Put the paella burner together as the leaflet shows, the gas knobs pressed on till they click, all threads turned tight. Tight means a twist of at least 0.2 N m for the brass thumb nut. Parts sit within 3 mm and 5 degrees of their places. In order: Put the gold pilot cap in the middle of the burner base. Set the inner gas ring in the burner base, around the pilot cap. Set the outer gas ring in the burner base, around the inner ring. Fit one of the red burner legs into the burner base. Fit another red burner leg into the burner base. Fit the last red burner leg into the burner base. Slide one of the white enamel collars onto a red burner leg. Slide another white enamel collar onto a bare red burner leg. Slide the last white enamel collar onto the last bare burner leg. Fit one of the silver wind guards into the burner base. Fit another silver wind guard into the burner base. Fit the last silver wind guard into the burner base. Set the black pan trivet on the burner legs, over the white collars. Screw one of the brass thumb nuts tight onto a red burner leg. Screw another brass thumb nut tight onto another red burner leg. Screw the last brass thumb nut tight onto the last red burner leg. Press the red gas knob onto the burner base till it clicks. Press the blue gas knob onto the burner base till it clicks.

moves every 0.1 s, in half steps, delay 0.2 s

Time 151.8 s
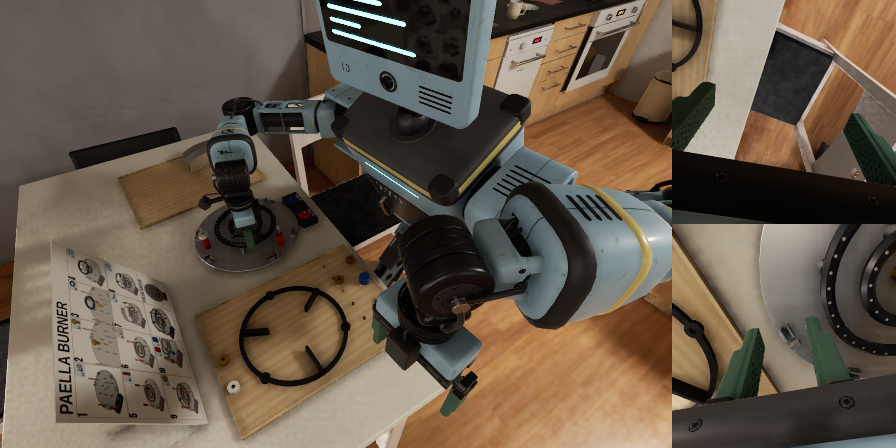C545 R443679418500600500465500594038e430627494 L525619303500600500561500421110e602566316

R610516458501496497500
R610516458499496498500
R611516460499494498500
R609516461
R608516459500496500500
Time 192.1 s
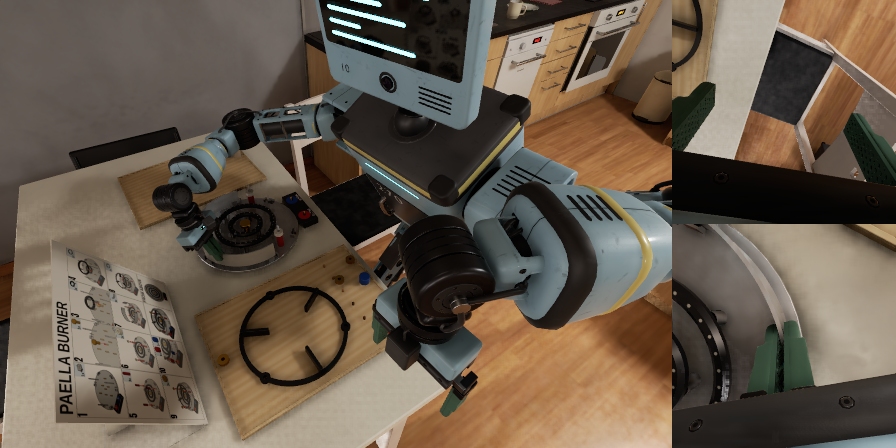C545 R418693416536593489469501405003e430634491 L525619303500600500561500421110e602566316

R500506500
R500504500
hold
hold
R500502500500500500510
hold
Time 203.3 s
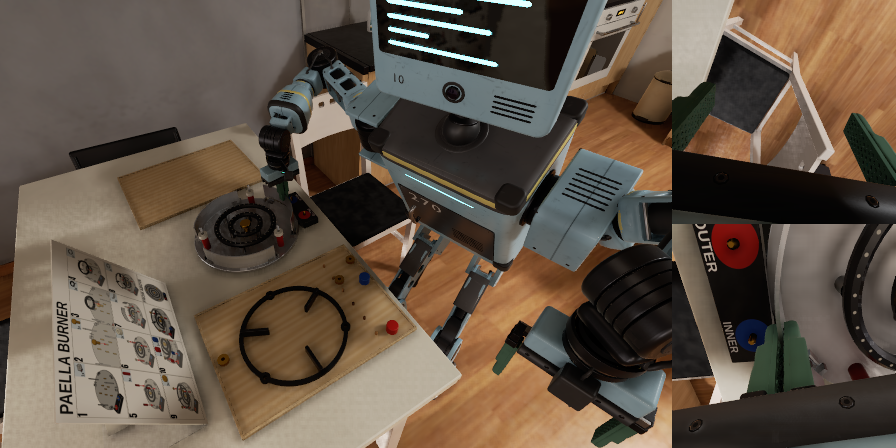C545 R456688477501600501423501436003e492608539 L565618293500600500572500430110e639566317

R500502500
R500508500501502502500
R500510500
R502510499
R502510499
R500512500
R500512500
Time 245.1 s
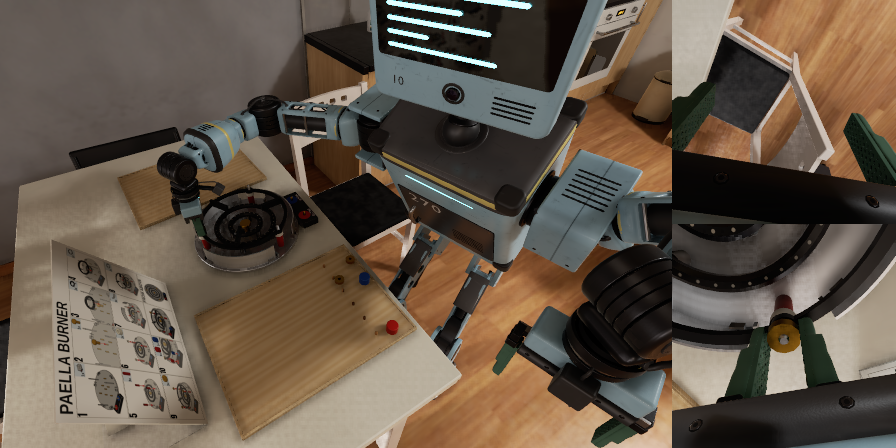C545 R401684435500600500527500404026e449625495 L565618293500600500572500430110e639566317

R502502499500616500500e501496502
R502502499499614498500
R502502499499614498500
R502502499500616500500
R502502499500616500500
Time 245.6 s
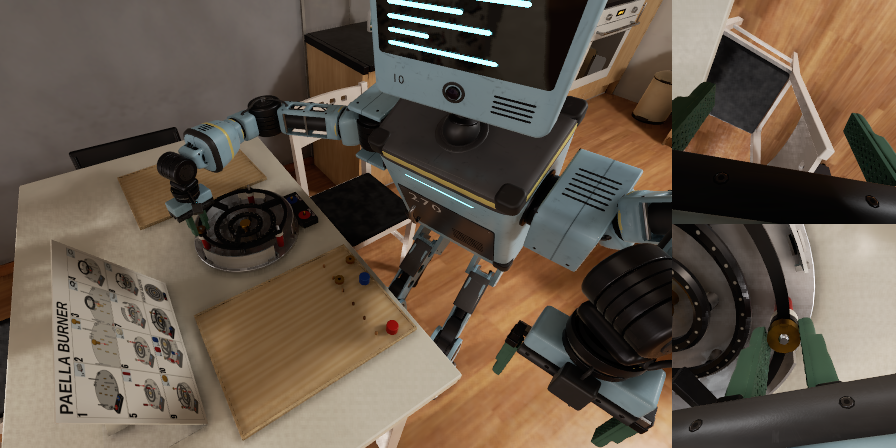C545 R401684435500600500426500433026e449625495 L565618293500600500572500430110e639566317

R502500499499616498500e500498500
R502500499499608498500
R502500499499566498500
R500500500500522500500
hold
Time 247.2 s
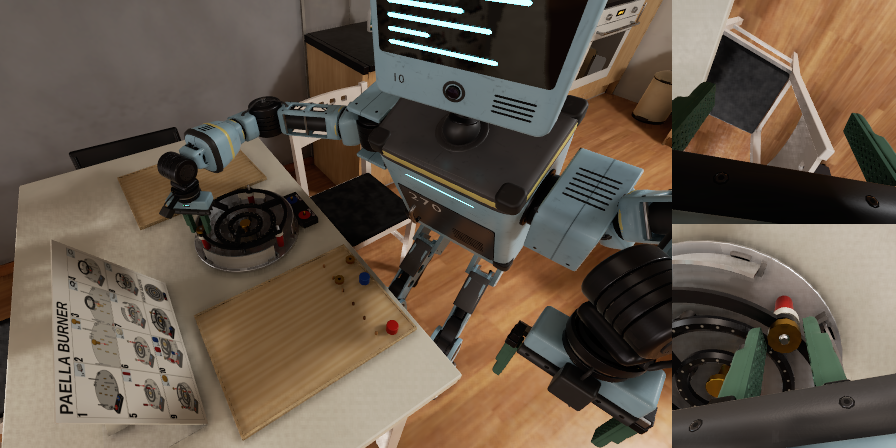C545 R401684435500600500400500498033e450626495 L565618293500600500572500430110e639566317

R500502500500390500500
R500500500498392501500
R500498500499392503500e499492503
R500500500501390502500
R500500500500390500500
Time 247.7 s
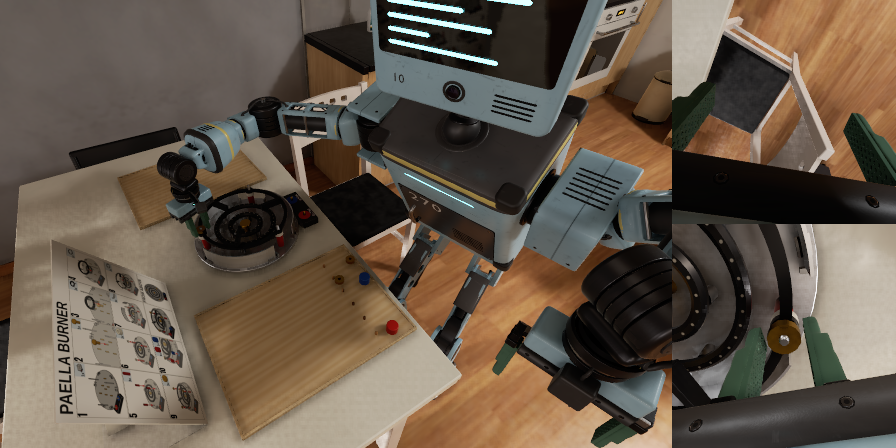C545 R401684435501600499451500413033e450626495 L565619293500600500572500430110e639566317

R500500500500392500500
R500500500501392502500
R500500500501390502500
R500500500500390500500e500494500
R500500500500392500500
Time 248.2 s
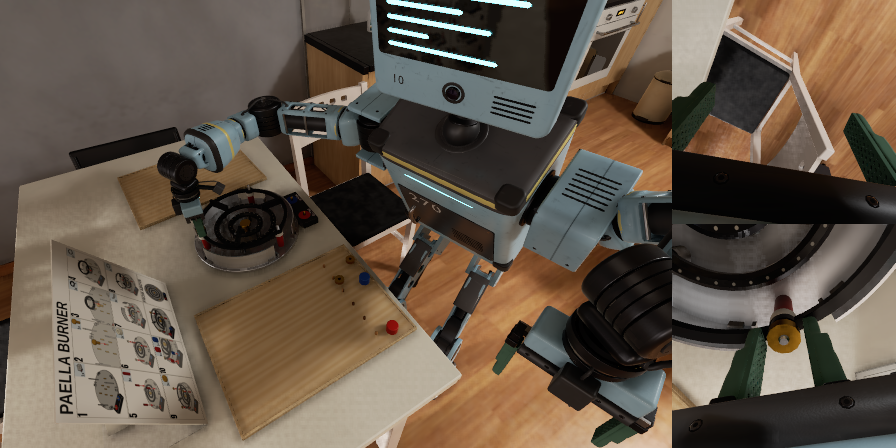C545 R401684435500600500551500414033e449626495 L565618293500600500572500430110e639566317

R500500500500392500500
R500500500501390502500
R500500500501390502500
R500500500500390500500
R500500500500398500500e500496500
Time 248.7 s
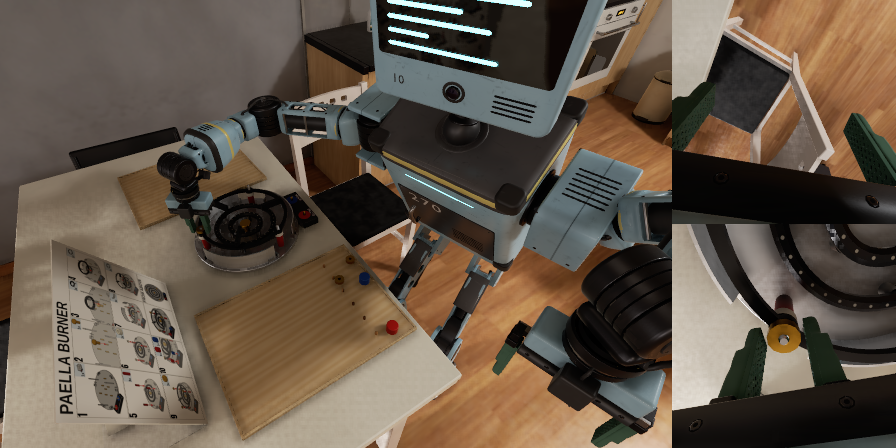C545 R401684435500600500600500501033e449625495 L565619293500600500572500430110e639566317

R500500500500438500500
R500500500498480501467
hold
R500500500500500500500
hold
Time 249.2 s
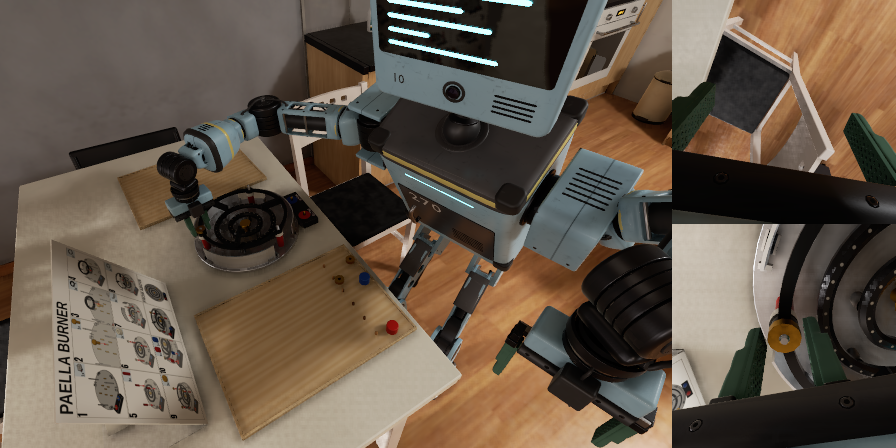C545 R401684435500600499576500565028e449625495 L565619293500600500572500430110e639566317

R500500500500508500500
R500500500500550500500
R500500500502592499500
R500500500502610499500
R500500500499614498500e500498500
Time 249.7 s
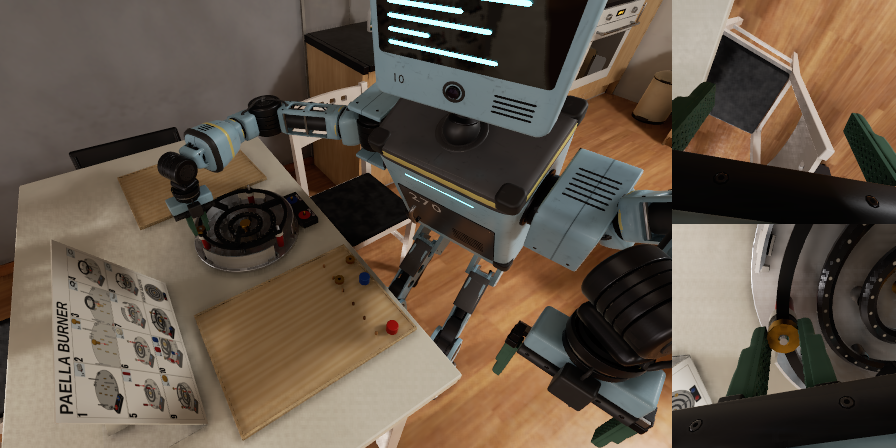C545 R401684435500600499585500552024e450625495 L565619293500600500572500430110e639566317

R500500500499614498500
R500500500499614498500
R500500500499614498500e499498498
R500500500499614498500
R500500500499614498500
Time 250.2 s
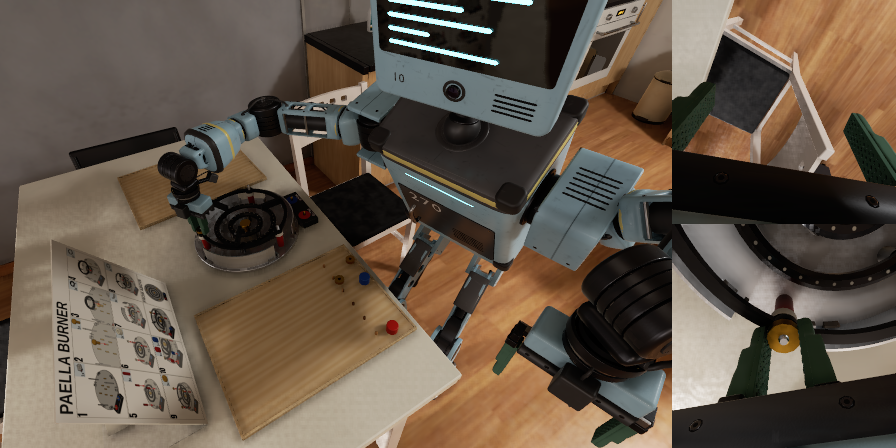C545 R401684435500600500586500450024e450626495 L565619293500600500572500430110e639565317

R500500500499614498500
R502500499498614497500e500496500
R502500499498614497500
R502500499499614498500
R502500499500612500500
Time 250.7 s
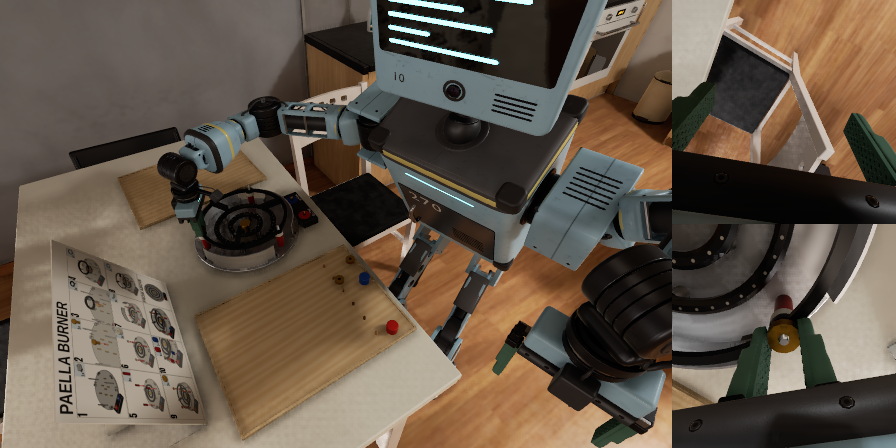C545 R401684435500600500495500400024e449625495 L565618293500600500572500430110e639565317

R502500499500594500500
R502500499500572500500
R502500499500554500500
R502500499499540498500e498492501
R500500500499524498500
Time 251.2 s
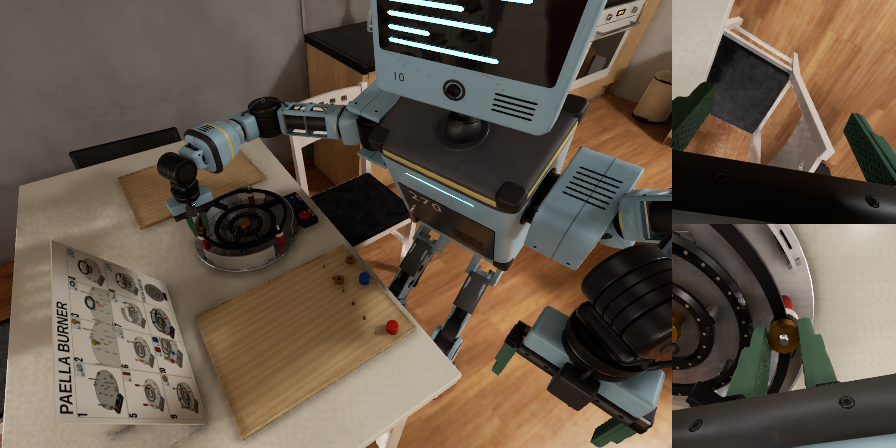C545 R401684435500600500417500444024e450626495 L565619293500600500572500430110e639565317

R500500500
R500500500500504500500
hold
R500500500500502500512
hold
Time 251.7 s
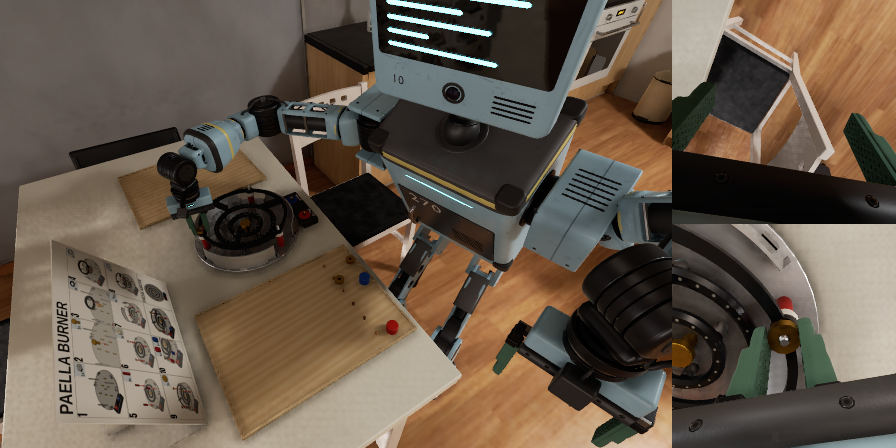C545 R401684435501600500408501460025e449625495 L565618293500600500572500430110e639566317

hold
hold
R500496500
R500478500
R499458498500498500500
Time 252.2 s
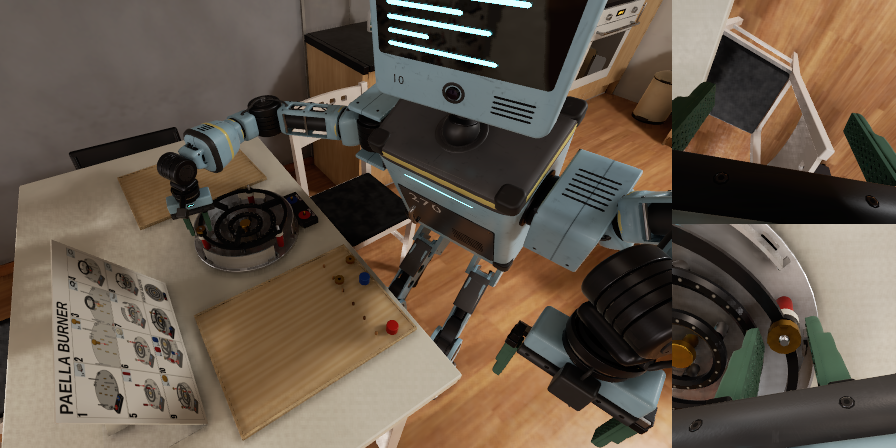C545 R401684435501600500408501460037e449625495 L565619293500600500572500430110e639566317

R499450498
R500454500
R500472500
hold
hold
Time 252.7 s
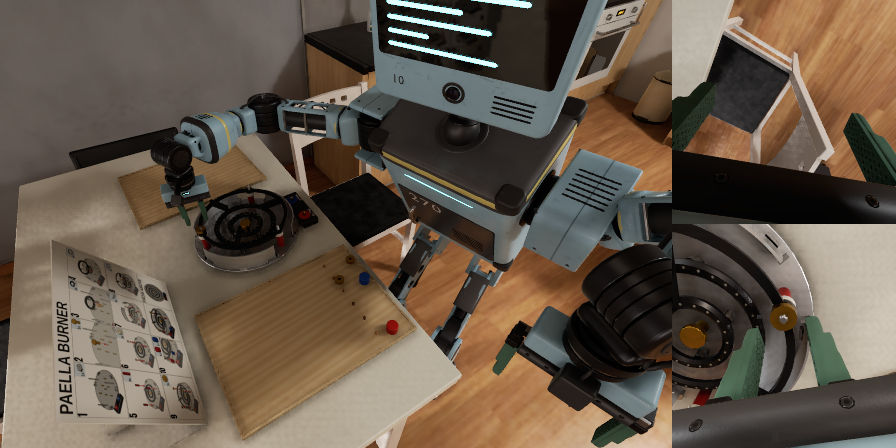C545 R401673435501600499408500460037e449623495 L565619293500600500572500430110e639566317

hold
R500502500 L500502500
Re502492499 Le501492497
R500502500e502484499 Le501484497
Re502480499 L500502500e501480497
Re501480497 Le499480496
R500502500e502476496 L499502498e499476496
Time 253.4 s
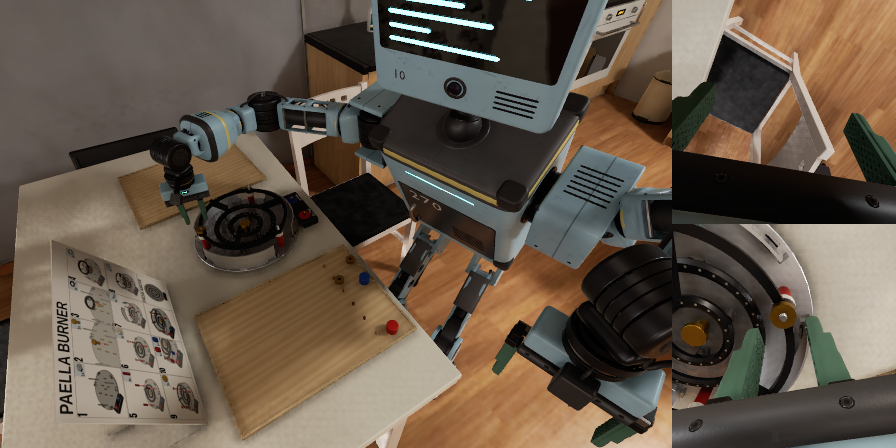C545 R401673435501600499408500460037e449621494 L565618293500600500572500430110e639564317

Re502472496 Le498472497
Re502470496 Le498470497
R500502500e503470493 L500502500e498468497
Re504468492 Le498466497
Re503466491 Le496464498
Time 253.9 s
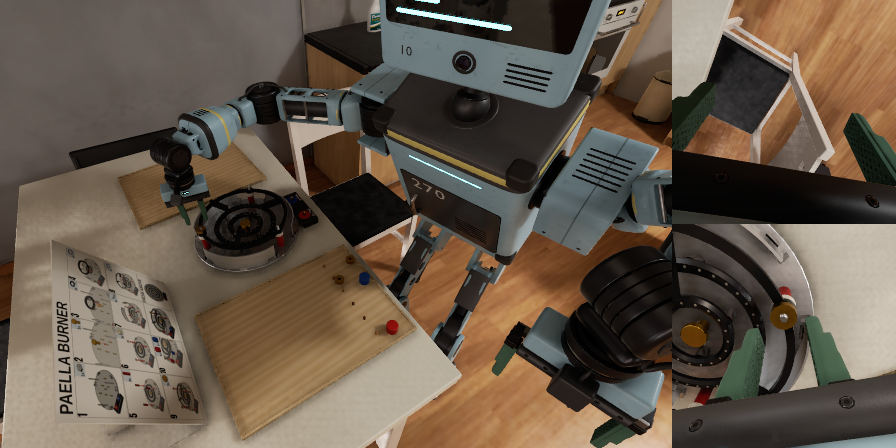C545 R401674435501600500408501460037e450614494 L565619293500600500572501431110e639557316

R500500500e503470491 L500500500e494466499
Re503474491 Le494472499
R500498500e503478491 Le494476499
Re504482492 L500498500e496480501
R502498499 L500496500e497484502
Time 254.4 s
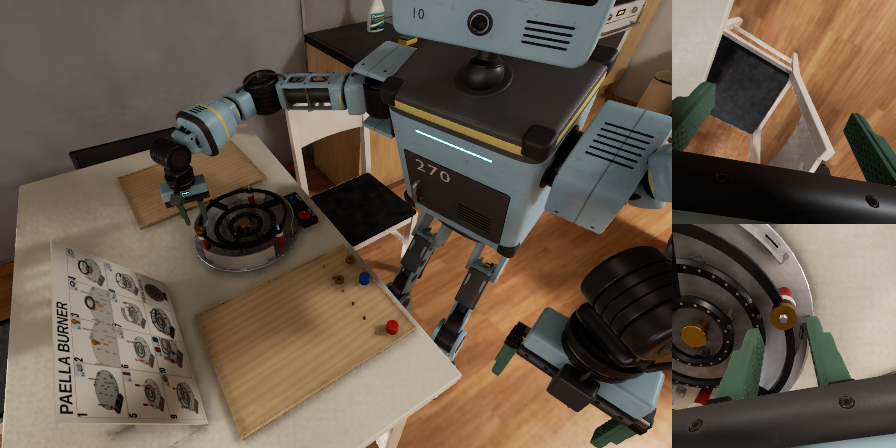C545 R401674435501600500408501460037e451605492 L565619293500600501572501431110e638548316

R500498500 Le498492501
hold
hold
hold
hold
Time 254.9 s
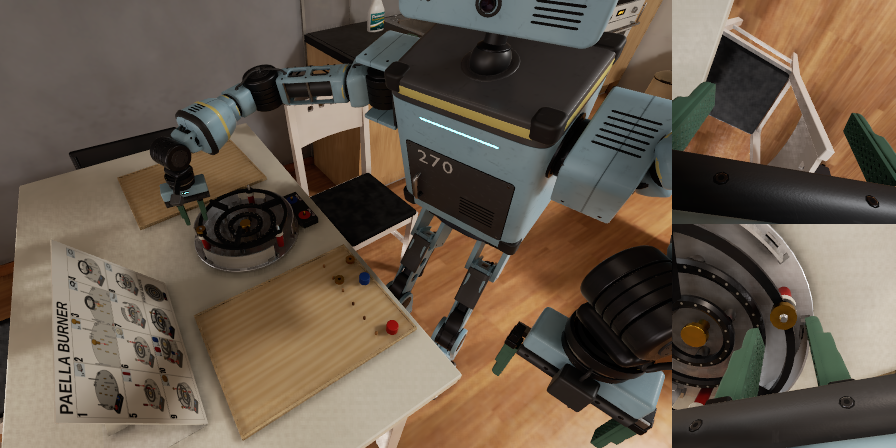C545 R401673435501600500408501460037e452603490 L565619293500600501572501431110e637544316

R500498500
R504494499499498498500
R514480495499492498500
R535478490500478500503
R570496481501458502500
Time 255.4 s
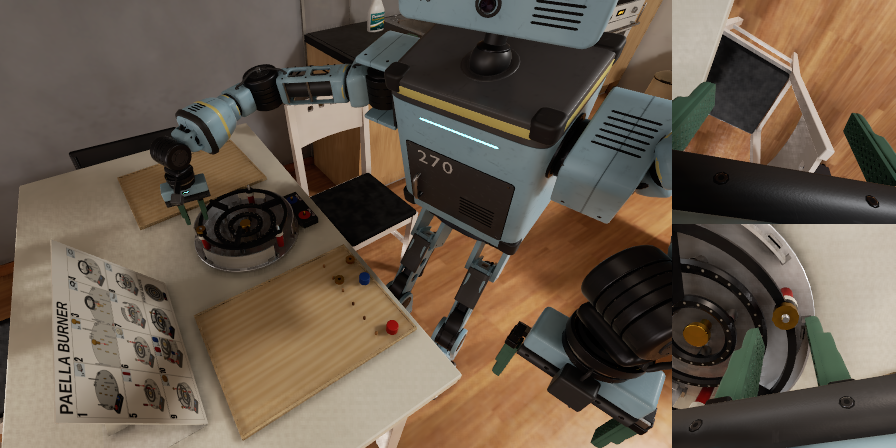C545 R402672435501600500409501458037e452602491 L565619293500600501572501431110e637544316

R597516474500442500500
R610524472500434500500
R613524473500432500503
R613524477499432498500e503500508
R614524479499432498500
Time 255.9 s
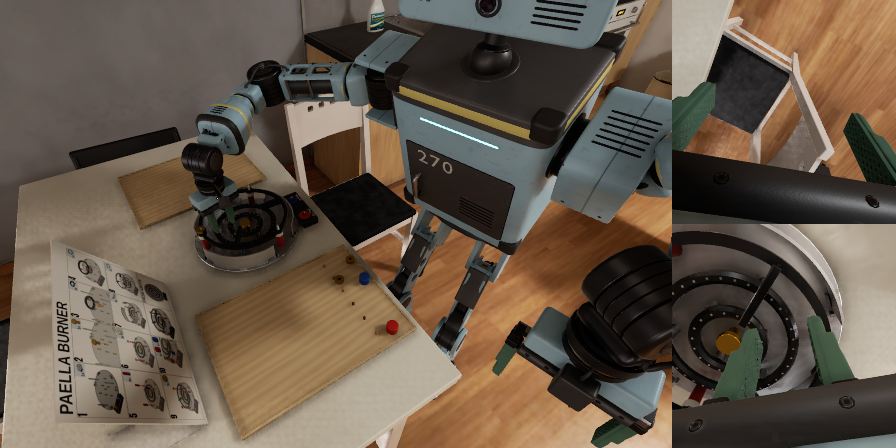C545 R425674428500600500439500421043e453602497 L565619293500600501572501431110e637544316

R616524481500432500500
R615526483500432500500
R615526486499434498500
R614526489499434498500
R615524491500432500500e494520463
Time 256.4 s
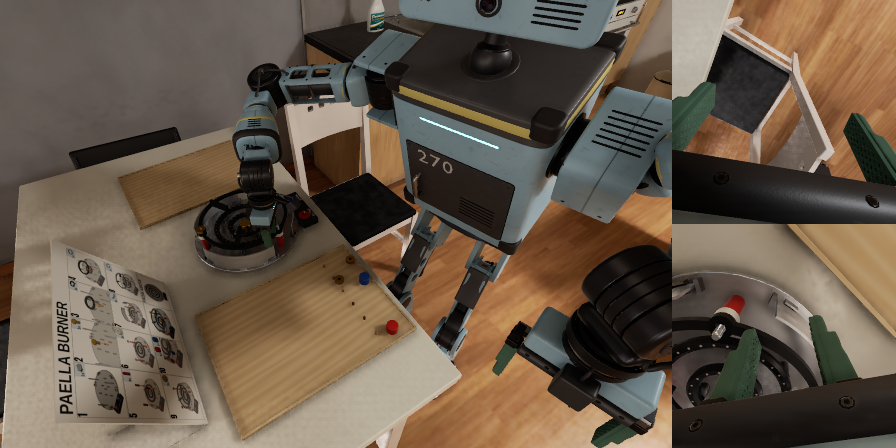C545 R457681422500600500501500400043e454605496 L565619293500600501572501431110e637544316

R616524492500432500500e492522454
R616524495500432500500
R614526499500434500500
R609524500500436500500
R596520501500444500500
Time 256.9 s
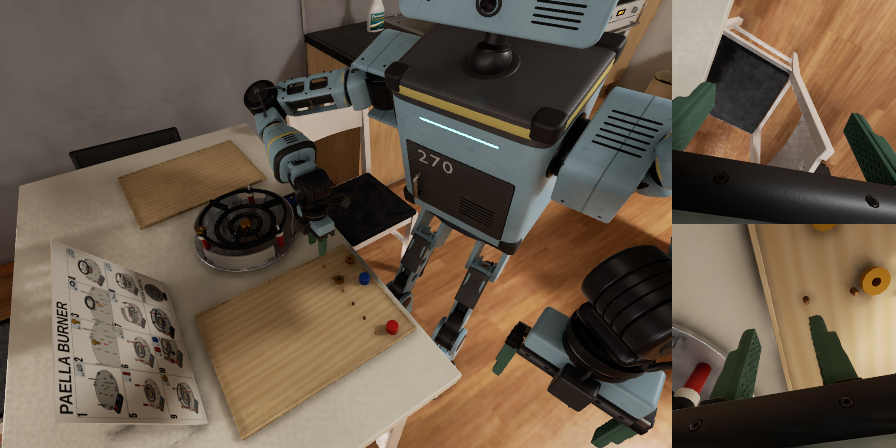C545 R489688420500600501562500421043e452612486 L565619293500600501572501431110e637544316

R572514501500460500500e505526448
R544508501500476500500e504514463
R519504499499490498500
hold
R498500501500500500500
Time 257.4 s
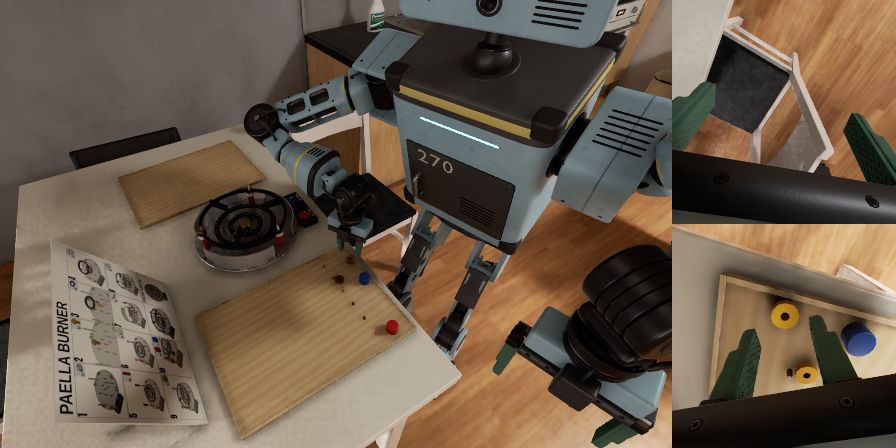C545 R509693420500600500588500452043e454621471 L565619293500600500572501431110e637544316

hold
hold
R499518498
R499534498502500499500
R500540500
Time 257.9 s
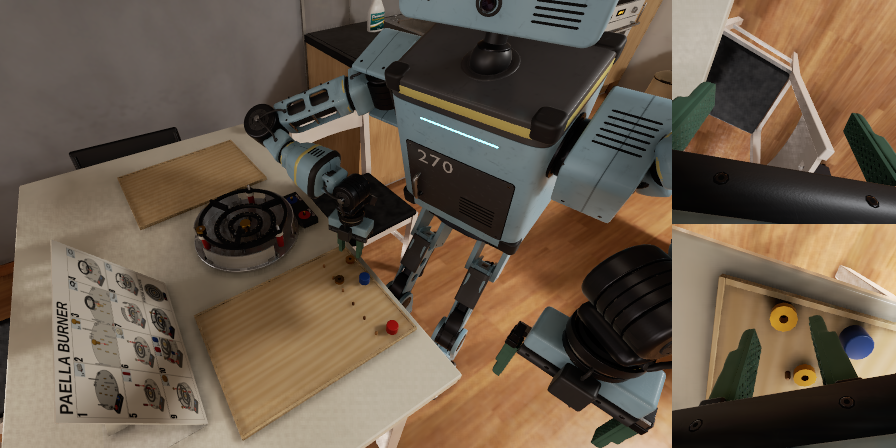C545 R509693420500600500588500452043e454621470 L565618293500600500572501431110e637544316

R500534500
R501520502
hold
hold
R500500500500500500460
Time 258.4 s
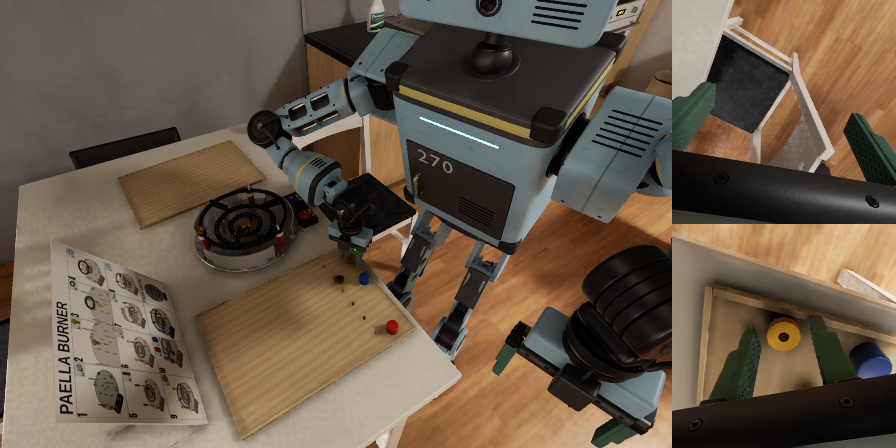C545 R509701420500600501588500452043e455625470 L565618293500600500572501431110e637544316

R500500500500500500460
R500500500500500500467
hold
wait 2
R497478502
R489454505500494500500
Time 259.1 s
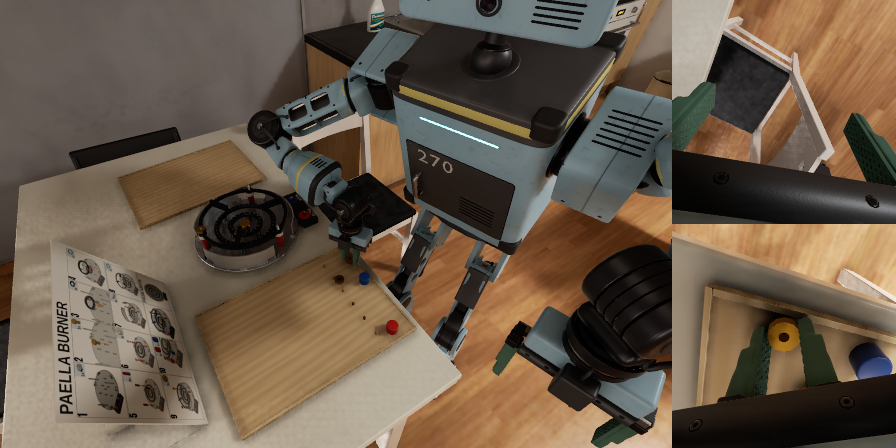C545 R509701420500600501588500452025e455625470 L565618293500600500572501431110e637544316

R457448522500480500500
R425454540500464500500e482426583
R407462552500454500500e494420607
R400468560500450500500e512430616
R398468564500448500500
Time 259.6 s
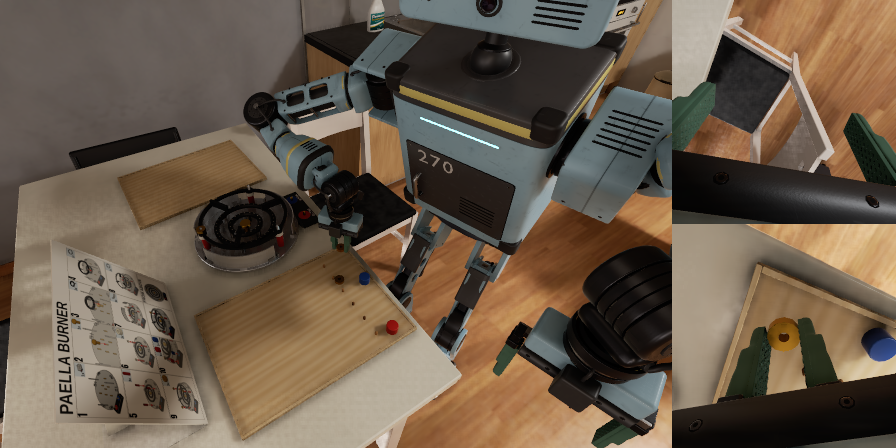C545 R500691425500600501594500466025e452614481 L565619293500600501572501431110e637544316

R399468565501448502500
R400468567501446502500
R401470571501446502500
R405470573501448502500
R406468575501446502500
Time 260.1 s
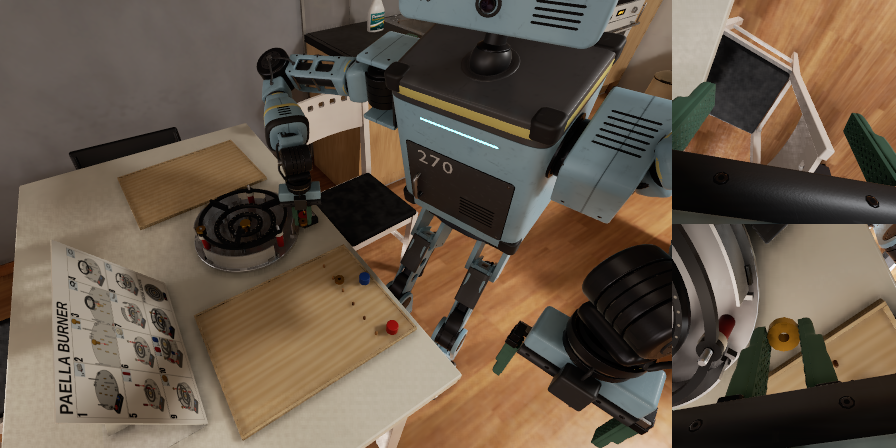C545 R472682443501600501599499514025e461598513 L565618293499600501572501431110e637544316

R409470576501446502500
R410470577500448500500
R412470580500448500500e538496537
R415472584501446502500e532500529
R421488579501450502500e519502516
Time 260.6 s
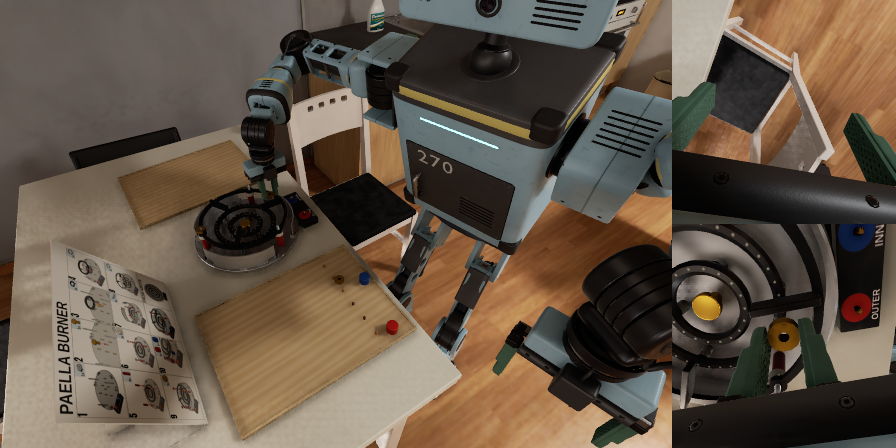C545 R446673464500600500580499560025e475593531 L565618293500600501572501431110e637544316

R431508570501456502500
R458530544501472502500
R483538517501488502500
R495526503
hold
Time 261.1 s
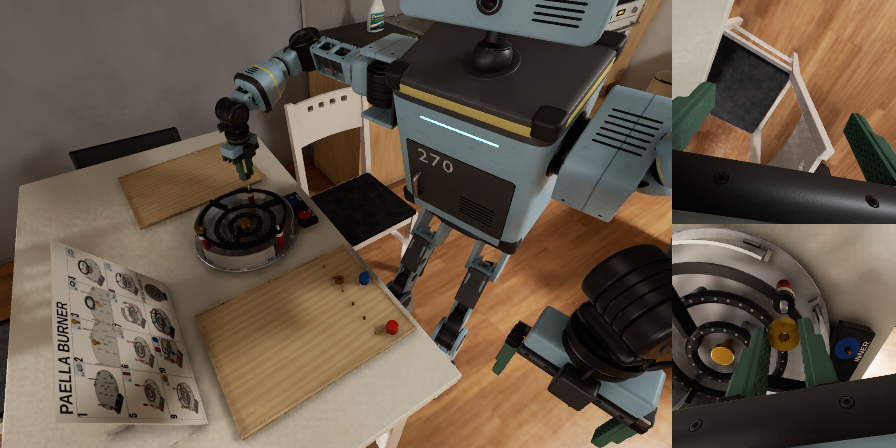C545 R428672484500600500550500587025e479593535 L565619293500600500572501431110e637544316

hold
hold
R502502499
R502506499
R502508499
R500510500
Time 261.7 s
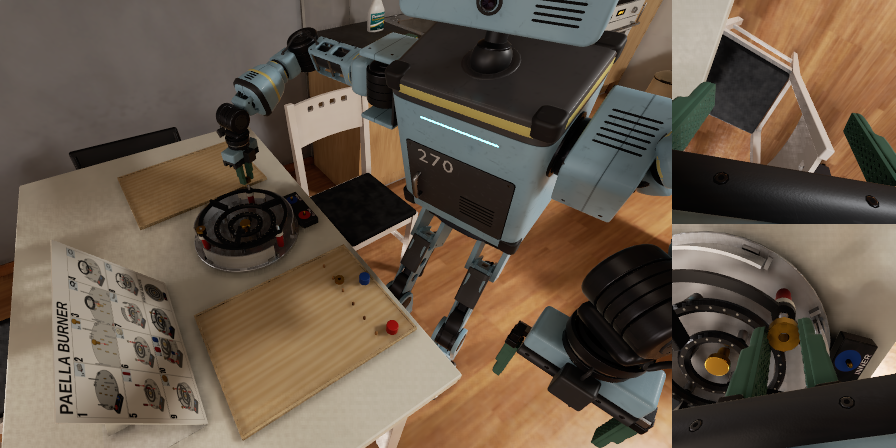C545 R427676485499600501548499587025e479593534 L565618293500600500572501431110e637544316

R500510500502500499500
R500508500
R502508499
R500510500
R500510500
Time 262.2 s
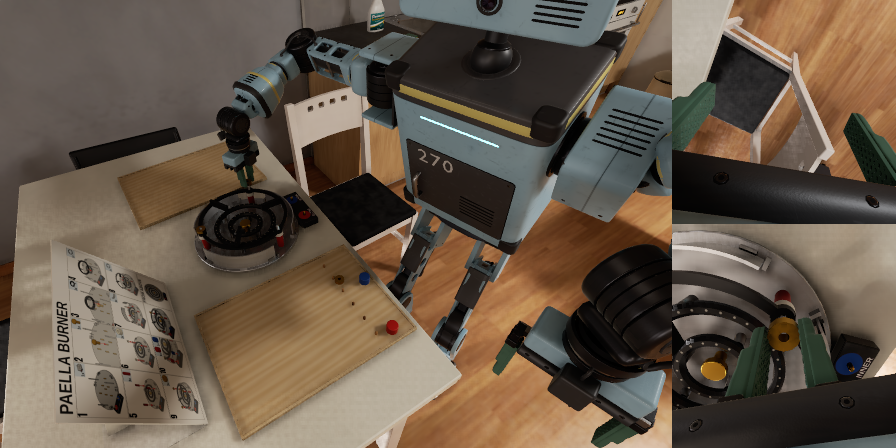C545 R427678485500600502548499587025e477593533 L565618293500600500572501431110e637544316

R500508500
R500508500
R500508500
R500506500
R500504500
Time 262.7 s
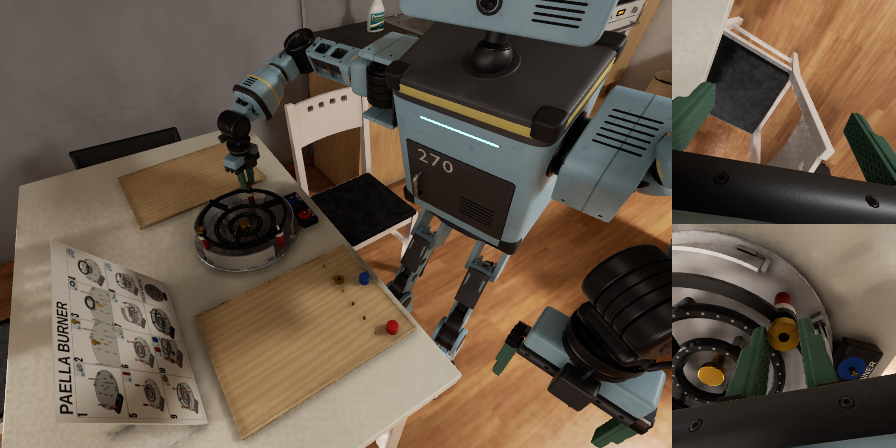C545 R427681485500600502548499587025e477593532 L565618293500600500572501431110e637544316

hold
hold
R500500500500546500500
R500500500500594500500
R501500502500608500500
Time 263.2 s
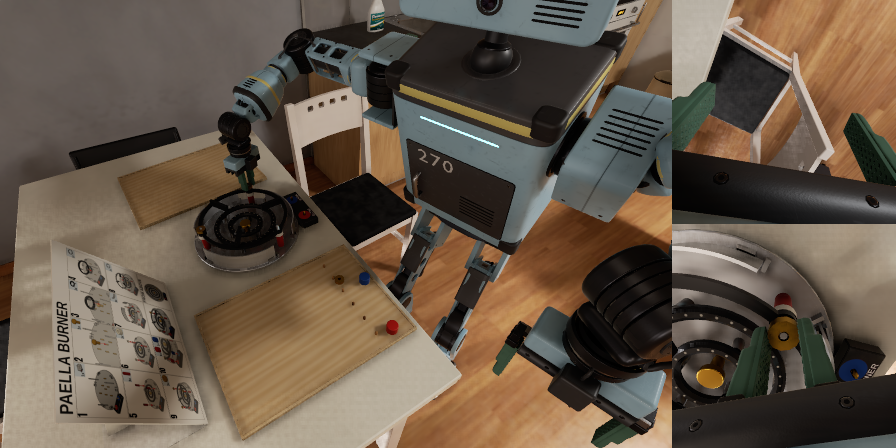C545 R427682485500600502548499587024e476593532 L565618293500600500572501431110e637544316

R501500502500610500500e502504503
R501500502501610502500
R501500502501610502500
R501500502498610501500
R501500502499610503500
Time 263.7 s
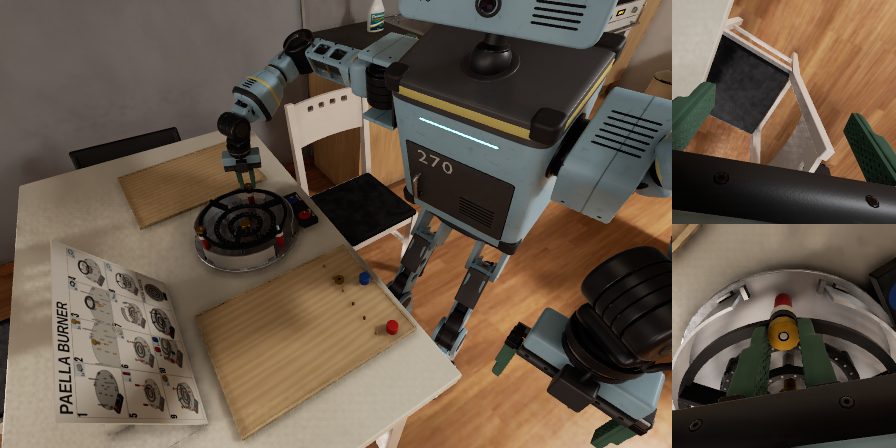C545 R427682484500600502600500509024e476593532 L565619293500600501572501431110e637544316

R501500502501610502500e502504503
R503500501500610500500
R503500501500610500500
R503500501500610500500
R503500501501610502500
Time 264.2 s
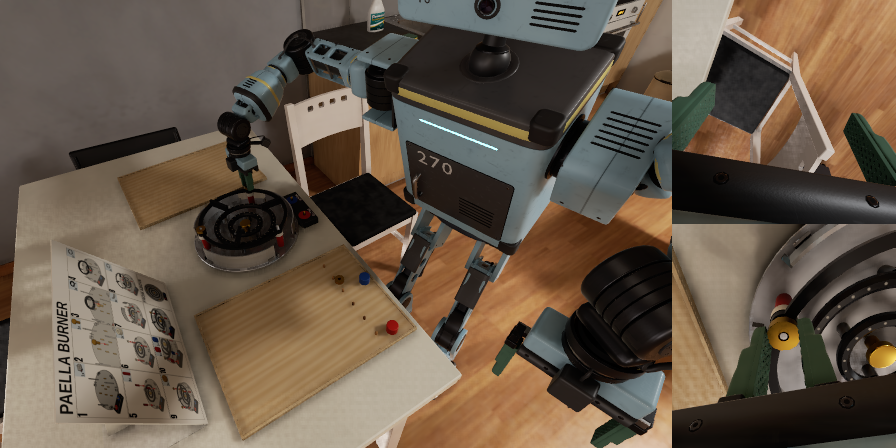C545 R427682485500600501556501417024e476594532 L565619293500600501572501431110e637545316

R503500501501610502500e504506502 Le499500498
R503500501500610500500
R503500501500610500500
R503500501500610500500
R503500501498610501500
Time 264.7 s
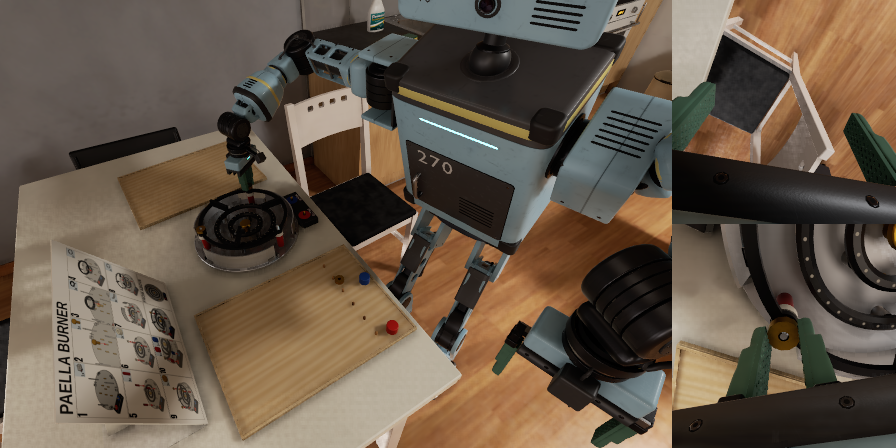C545 R427682485500600502456501410024e476594532 L565618293500600500572501431110e637545316

R502500499499610503500
R502500499501610502500e502504503
R502500499500610500500
R502500499498602501500
R502500499499564503500
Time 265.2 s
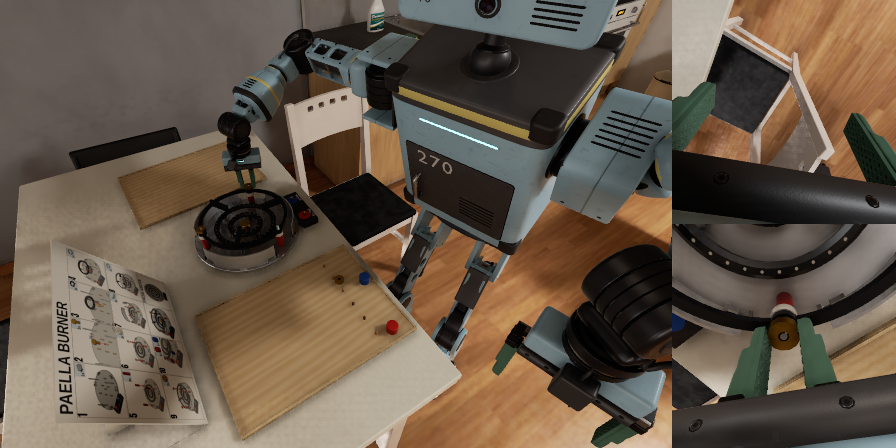C545 R427682485500600502400500494024e476594532 L565618293500600500572501431110e637545316

hold
R502500499500502500500
hold
hold
R502500499500500500510
R502500499500500500509
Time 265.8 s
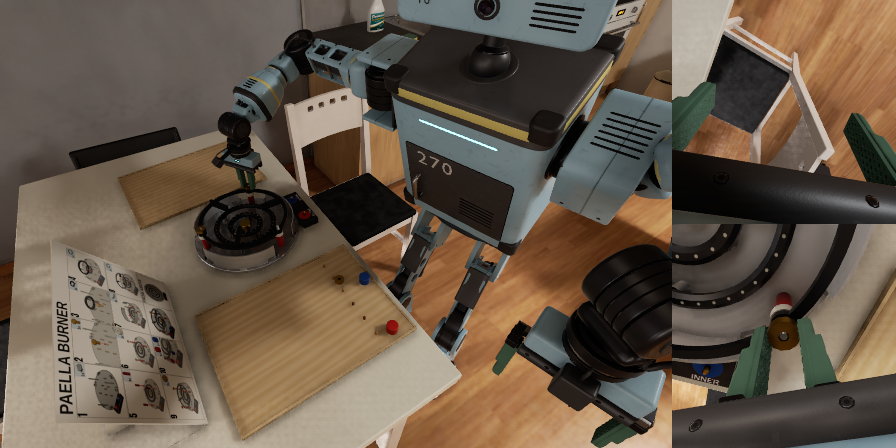C545 R427682485500600502409499542024e477594532 L565618293500600500572501431110e637545316

hold
hold
R498500501500490500500
R498502501500450500500
R500504500500408500500
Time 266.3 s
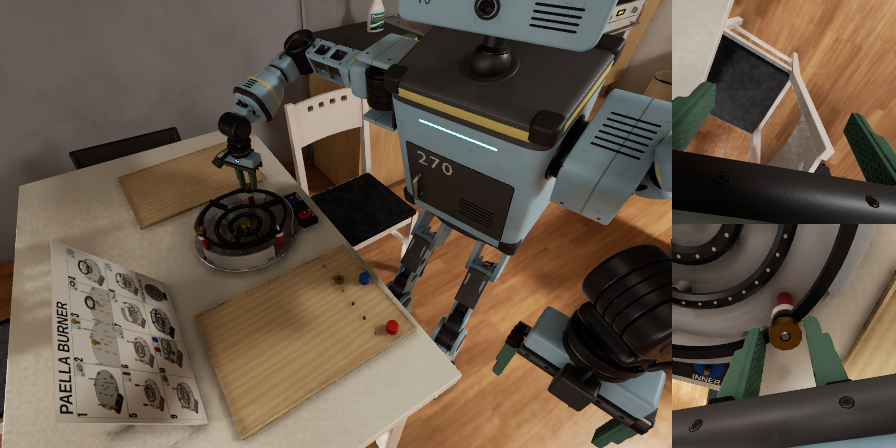C545 R427682485500600502409499541034e477594532 L565618293500600500572501431110e637545316

R499502498499388498500e499502503
R500500500501384497500
R500500500500384500500
R500502500500384500500
R500500500502386499500
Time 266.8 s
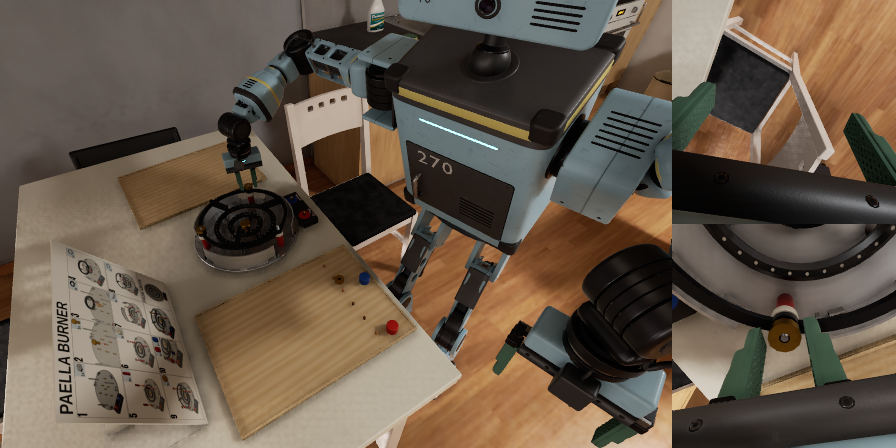C545 R427683485500600501412501453033e476594532 L565618293500600500572501431110e637545316

R500500500502386499500e501506502 Le499500498
R500500500499384498500
R497500499499384498500
R501502502502384499500
R500500500500384500500
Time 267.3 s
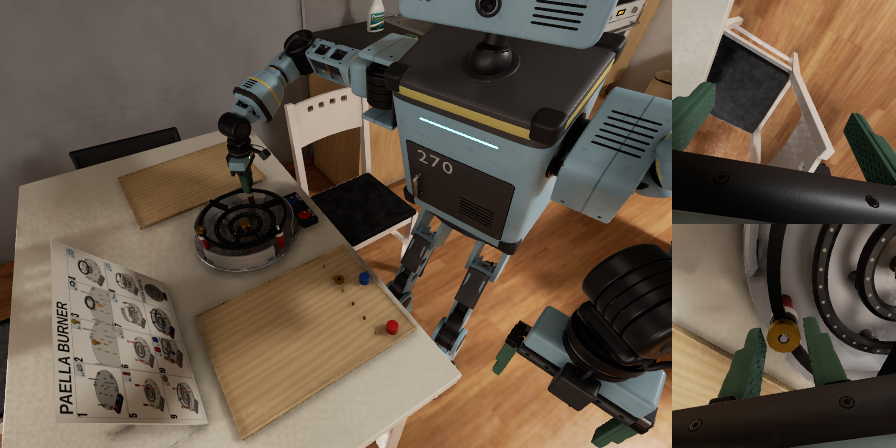C545 R427683485500600501503501400033e477594532 L565618293500600500572501431110e637545316

R500498500500386500500
R500500500502386499500e499502503
R500500500502384499500
R500500500500384500500
R500500500499384498500
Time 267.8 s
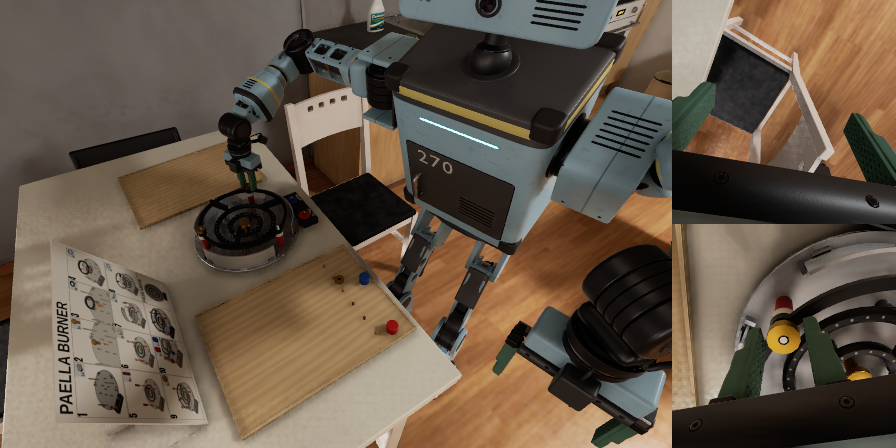C545 R427683485500600501591501458033e476593532 L565618293500600500572501431110e637545316

R500500500501384497500
R500500500502386499500e498504501
R500500500500384500500
R500500500500384500500
R500500500500386500500
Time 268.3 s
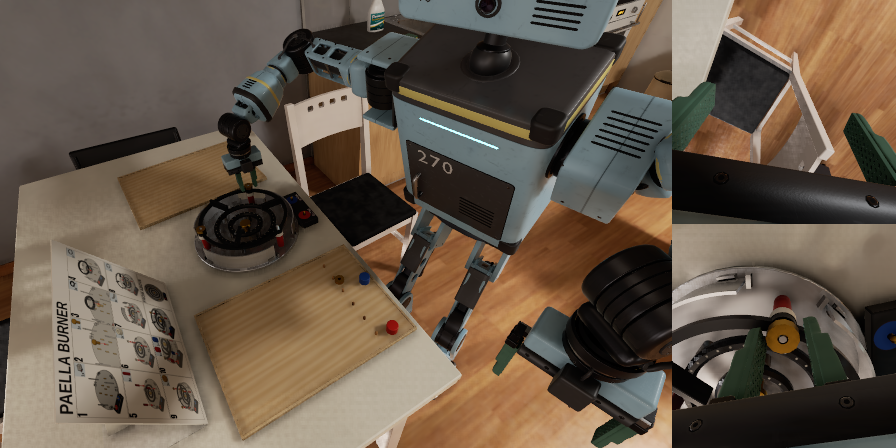C545 R427683485500600502578499562033e476593532 L565619293500600501572501431110e637545315

R500500500500386500500
R500500500500384500500e499504503
R500500500501384497500
R500500500501394497500
R500502500500434500500
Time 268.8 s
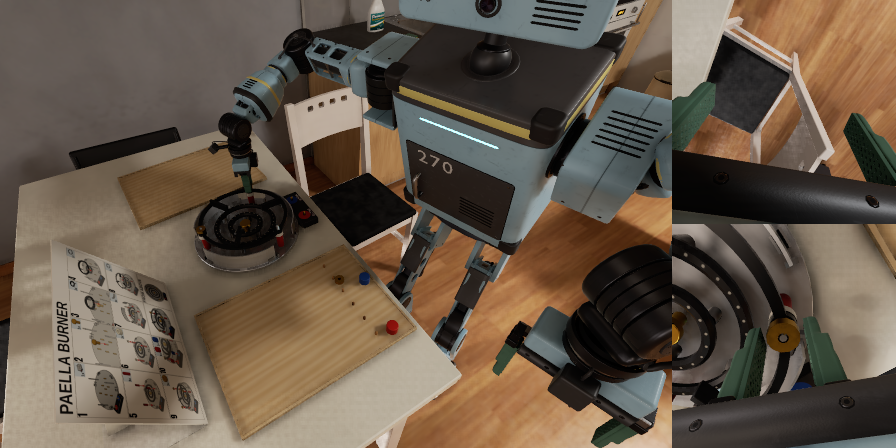C545 R427683485500600501479499598033e476593532 L565618293500600500572501431110e637545316

R499500498498476501467
hold
hold
hold
hold
hold
